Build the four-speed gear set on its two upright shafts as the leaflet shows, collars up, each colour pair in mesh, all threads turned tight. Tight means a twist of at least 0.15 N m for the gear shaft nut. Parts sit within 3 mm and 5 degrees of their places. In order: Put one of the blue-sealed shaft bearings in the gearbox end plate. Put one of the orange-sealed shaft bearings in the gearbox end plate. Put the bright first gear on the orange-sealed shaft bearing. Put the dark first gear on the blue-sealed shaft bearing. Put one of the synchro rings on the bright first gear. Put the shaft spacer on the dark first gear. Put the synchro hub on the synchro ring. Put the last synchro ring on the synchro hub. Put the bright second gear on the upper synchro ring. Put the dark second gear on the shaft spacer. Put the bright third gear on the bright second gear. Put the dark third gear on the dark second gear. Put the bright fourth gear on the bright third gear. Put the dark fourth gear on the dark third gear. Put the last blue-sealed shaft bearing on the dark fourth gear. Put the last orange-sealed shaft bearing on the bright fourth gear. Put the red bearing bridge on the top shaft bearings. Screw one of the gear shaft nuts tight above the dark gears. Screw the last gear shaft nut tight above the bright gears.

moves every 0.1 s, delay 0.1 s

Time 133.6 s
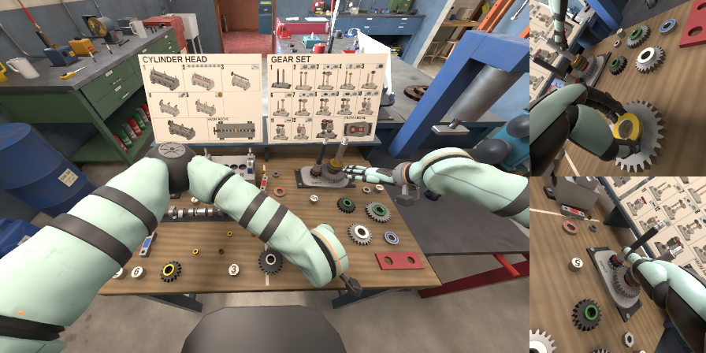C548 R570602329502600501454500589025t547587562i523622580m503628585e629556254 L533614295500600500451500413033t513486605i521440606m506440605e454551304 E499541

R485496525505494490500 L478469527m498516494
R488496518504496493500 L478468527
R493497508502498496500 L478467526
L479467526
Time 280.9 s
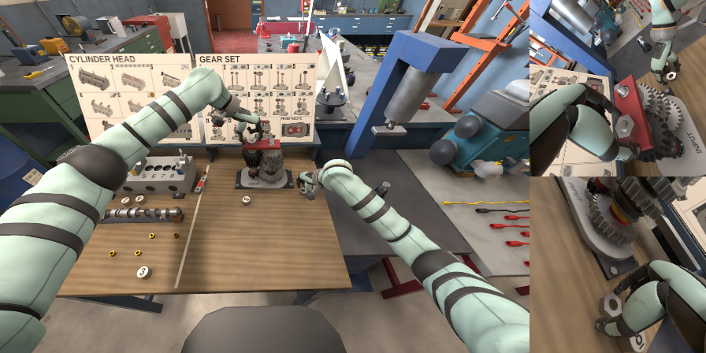C549 R535632350500600500457500590025t513513604i513566605m505536562e591601273 L488585367501600500407501464027t513488604i513433605m505463562e422555303 E499541

L500498497500487501500
L500498497500483500500
L500498498500483500500
L500498498500483500500
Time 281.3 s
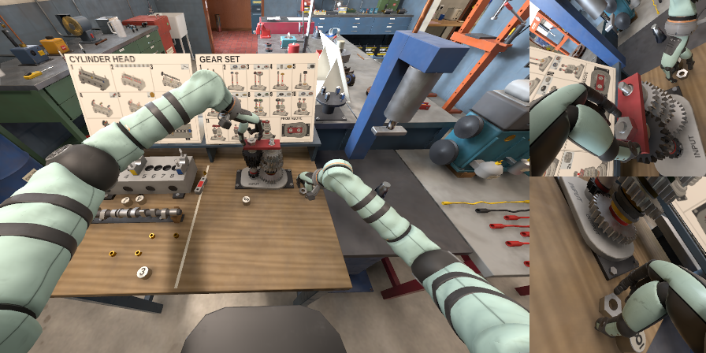C549 R535632350500600500457500590025t513513604i513566605m505536562e592601273 L488585366500600500417500444027t513488604i513433605m505463562e419553302 E499541

L500498498500482500500
L500498499500482500500
L500498499500484500500
L500498498500491500500
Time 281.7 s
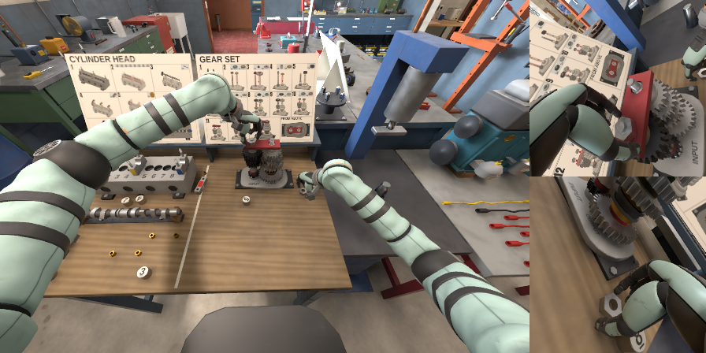C549 R535632350500600500457500590025t513513604i513566605m505536562e591601273 L488585366499600500435500424027t513488604i513433605m505463562e417551302 E499541

hold
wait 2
Lt500495500i500505500
L499499499
Ri499500500 L499499499500499500500t500495500i500505500
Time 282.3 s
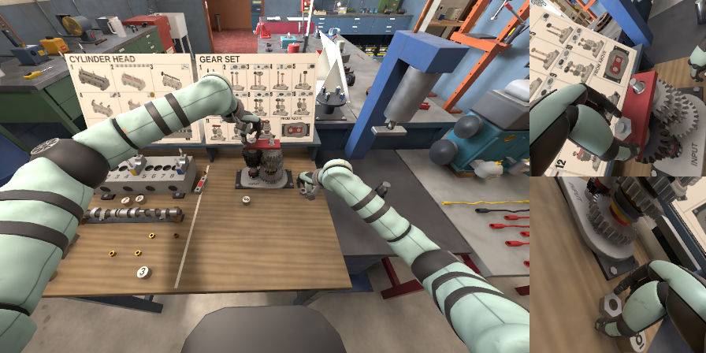C549 R535632350500600500457500590025t513513604i513566605m505536562e591601273 L488585366499600500437500423024t513486604i513436605m505463562e417551302 E499541

Lt500496500i500505500
L500499500t500496500i500505500
Lt500496500i500505500
Lt500496500i500506500
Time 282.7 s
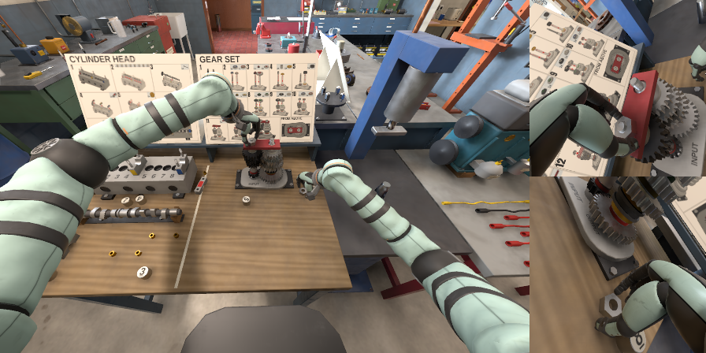C549 R535632350500600500457500590025t513513604i512566605m505536562e591601273 L488585366499600500437499422016t513481605i513442606m505463562e417551302 E499541

Ri501500501 Lt500496500i500502500
Lt500494499i501508498
Lt502480494i503520493m500500498
Lt503469487i505531485m500500497
Ri500500499 Lt504466485i506533483
Lt504466484i506534482m500500497
hold
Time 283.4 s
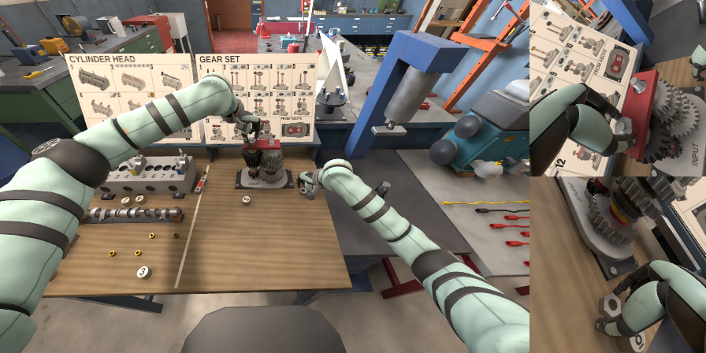C549 R535632350500600500457500590025t513513604i513566605m505536562e592601273 L488585366499600500437499422011t513478604i513445605m506463558e417551302 E499541

Lm500500497
hold
L499498499500501500500
L499498499500507500500m500500498
L500498499500514500500
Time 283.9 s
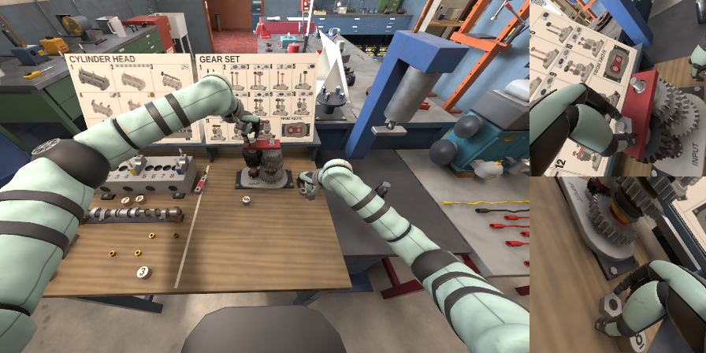C549 R535632350500600500457500590025t513513604i513566605m505536562e591601273 L488585366499600500434499425011t514477604i513445605m506463556e417551302 E499541

L500498499500518500500
L500498499500518500500m500499498
Rt500499500 L500498498500518500500
L501498498500518499500t497467484
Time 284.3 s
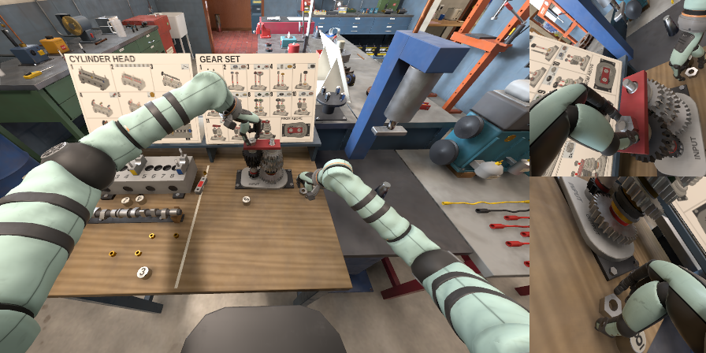C549 R535632350500600500457500590025t513513604i513565605m505536562e592601273 L488585366499600500416499445010t519477604i512445605m506462553e419553302 E499541

L501498497500514499500
Ri500501501 L501498497500509500500
L501498497500507500500t493468485
L501498496500506500500
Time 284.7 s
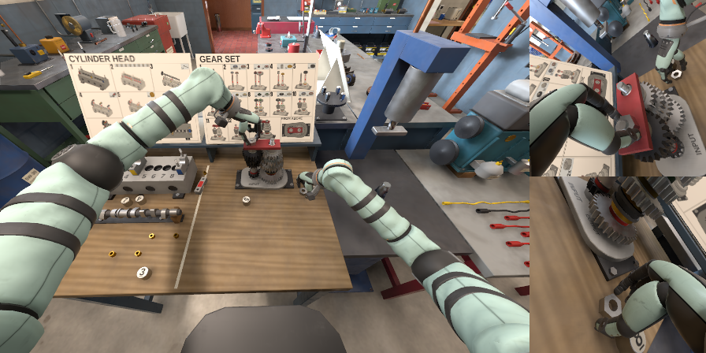C549 R535631349500600500457500590026t513513604i513565606m505536562e592601272 L488585366500600500409500459010t522476604i512445605m506462553e422554302 E499541

L501498496500506500500t491468485
R500498499t500501500i500501500 L500498498500499500500
hold
Lt490468485i507535481
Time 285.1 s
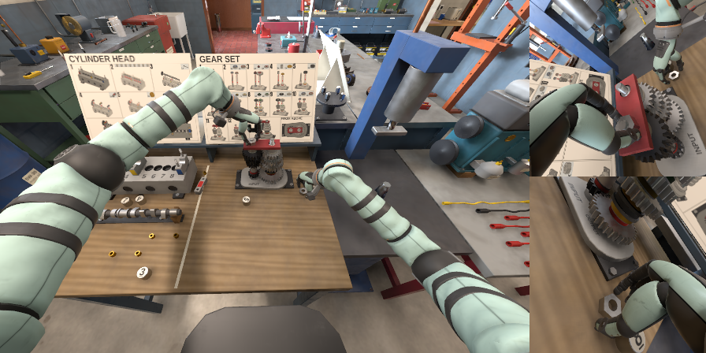C549 R535631350500600500457500590025t513513604i513566606m505536562e592601273 L488585367500600500409500459010t522476604i512445605m506462553e422554302 E499541

hold
Lt489468485
Rt500502500i500496500 Lt493472489i505529486
R500498498t500508500i500491500 Lt495490498i502512497
Rt500512500i500487500 Lt500501500i500499500
Rt500511500i500493499
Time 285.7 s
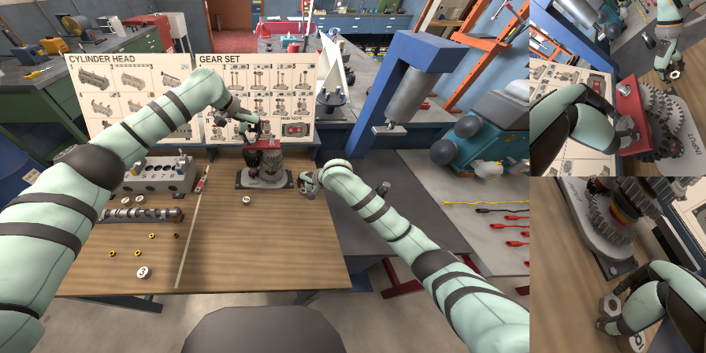C549 R535631349500600500457500590018t513517605i513560606m505536562e592601273 L488585367500600500409500459012t522478604i512444605m506462553e422554302 E499541

Rt500504500i500493499 Lt500501500i500498500
R500499499t500502499i501493498 Lt499502500i500499500
Rt501506498i502489497m500500498 Lt498505500i500496500m500500501
Rt501511497i502486496m500500497 Lt495509500i501492500m500501504
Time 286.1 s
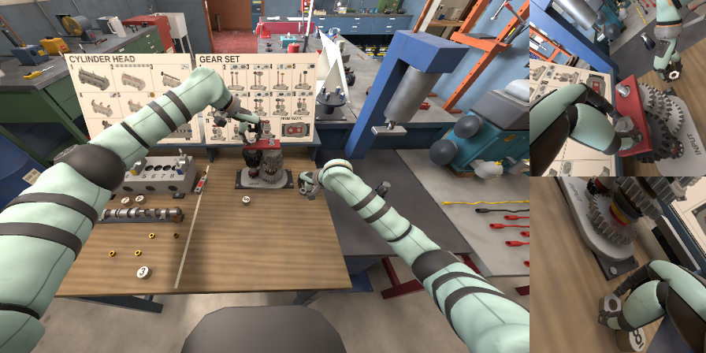C549 R535631350500600500457500590013t513520605i513556606m505536562e592601273 L488585366500600500408500460015t522480604i512441606m506462553e422554303 E499541

Ri501488497 Lt494506500m500500505
Rm500500497 Lt494503500i501497499m500500505
Lt496500500m500500505
Rm500500497 Lt497500500i500501500
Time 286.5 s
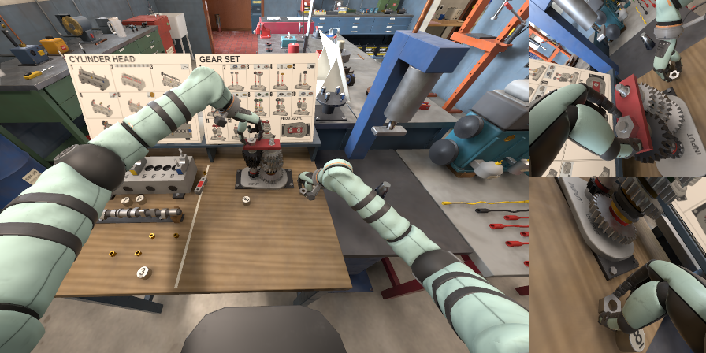C549 R535631350500600500457500590013t513520605i512555605m505537559e592601273 L488585366500600500408500460025t515486604i513435605m506462558e422554303 E499541

Lm500501503
hold
Rm500500498
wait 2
Rm500501498
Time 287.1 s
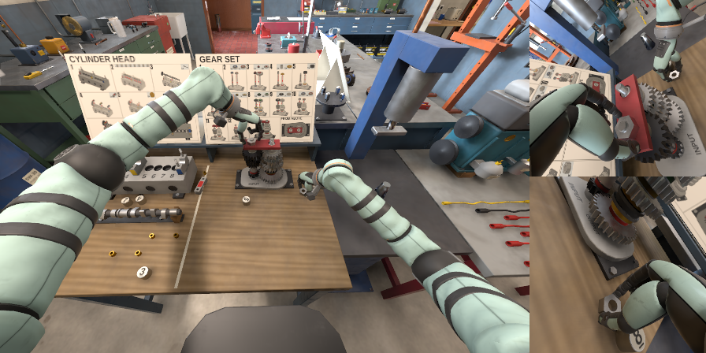C549 R535631350500600500457500590013t513520605i512555605m505537554e592601273 L488585367500600500408500460024t513486604i513435605m506464562e422554303 E499541

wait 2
R500488499 L499486499t500505500i500495500
R499477499 L498474497t500511500i500489500
R498470500500498500500 L495471492t500516500i500485500
R496466500500496500500 L490474485500499500500t500517500i500484499
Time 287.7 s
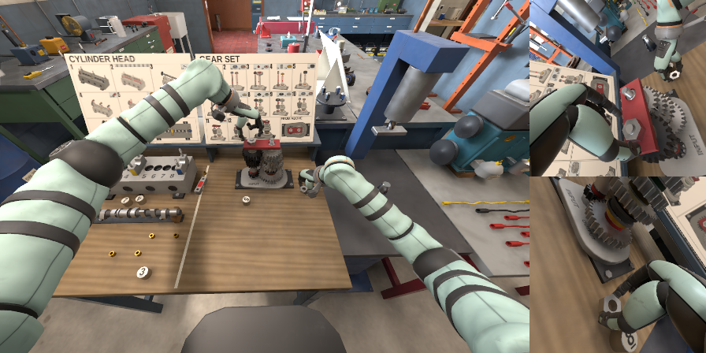C549 R535625350500600500457500590013t513520605i512555605m505538553e592598275 L487578366500600500408500460034t513493604i513428606m506464562e420550302 E499541

R494457502500493500500 L482480474500497500500
R492450503500491500500 L475487464500496500500
R490446503500491500500 L471490460499495500500
R490445504500491500500 L470491459499495500500
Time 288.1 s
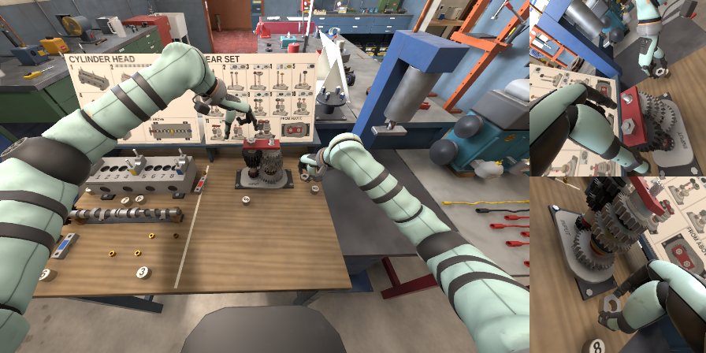C549 R532606351500600500447500585013t513521605i512555605m505538553e593587284 L479571354500600501411500455055t513507604i513415605m506464562e403547296 E499541

R487446506500490500500e489469526 L473494461499496500500
R482449509500489500500e482470527 L477496465499497500500
R473458514500488500500e472472527 L482497473499498500500
R464469519500488500500 L486499481498498500500
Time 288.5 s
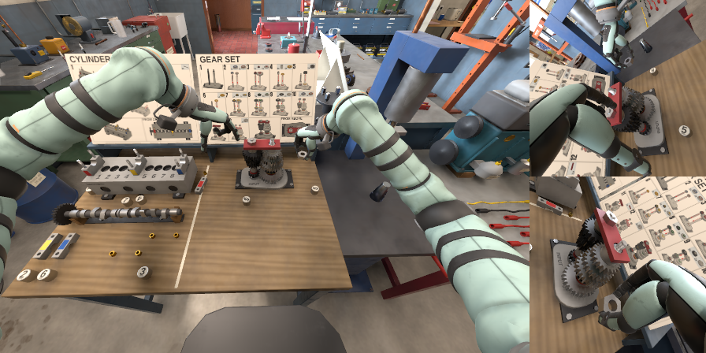C549 R525584355500600500434500575013t513521605i512555605m505538553e586574296 L468569339500600502413501450055t513507604i513415605m506464562e389545286 E499541

R461482520500490500500 L492499489
R462492519501492500500
R470497516501494501500
R479499511501496501500 L502498499500500500500
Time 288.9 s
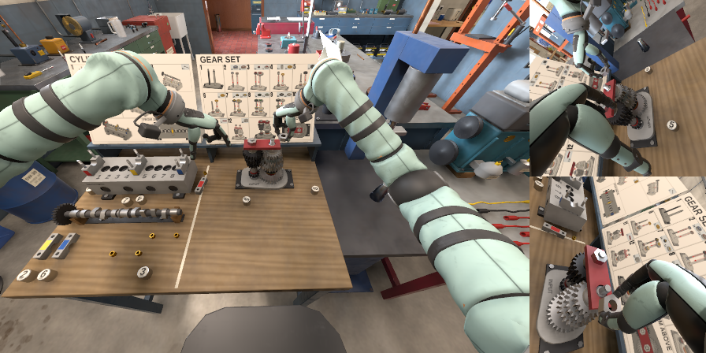C549 R509577364500600499424501565013t513521605i512555606m505538553e570566303 L465569335500600500414500449055t513507604i513415605m506464562e387545284 E499541

R489499504 L502498498
R497499500
R501499499501500500500
hold
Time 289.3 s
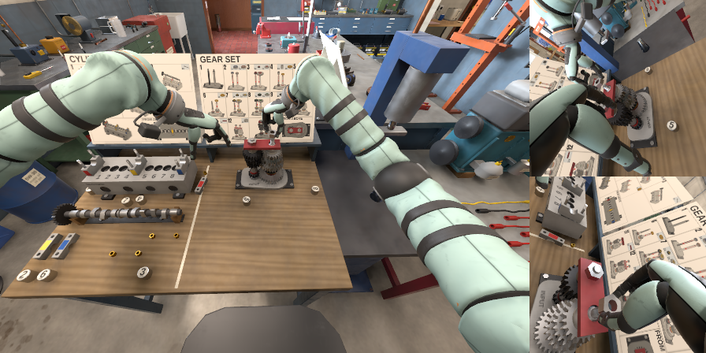C549 R505578366500600500422500563013t513521605i512555605m505538553e567566304 L465569335500600500414500449055t513507604i513415605m506464562e387545284 E499541

hold
L500499499
hold
R502498498
hold
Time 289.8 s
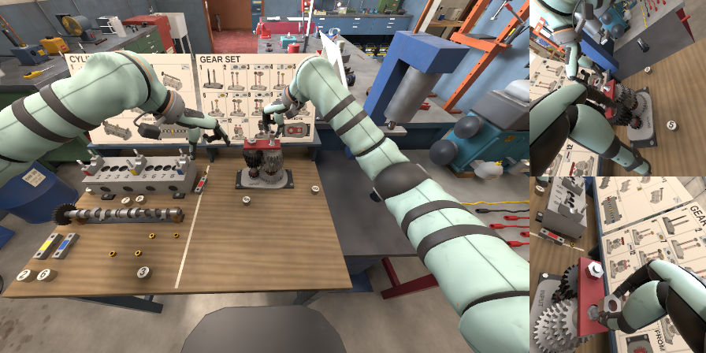C549 R505578366500600500422500563013t513521605i512555605m505538553e568566304 L465569335500600500414500449055t513507604i513415605m506464562e387545284 E499541

hold
hold
R501500499
R500501499
R500502499
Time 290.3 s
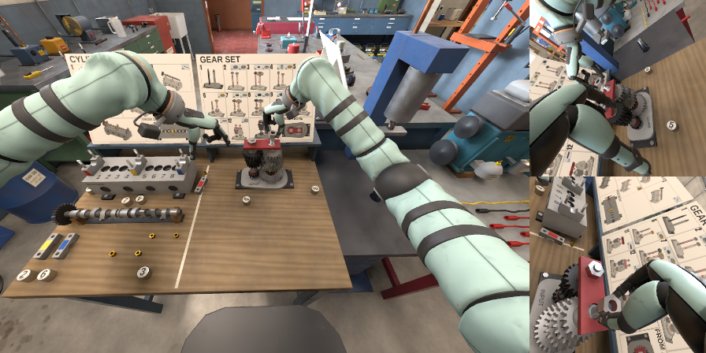C549 R505578366500600500422500563013t513521605i512555605m505538553e567566304 L465569335500600500414500449055t513507604i513415605m506464562e387545284 E499541

R500503500
R500504499
R500503499
R500503499
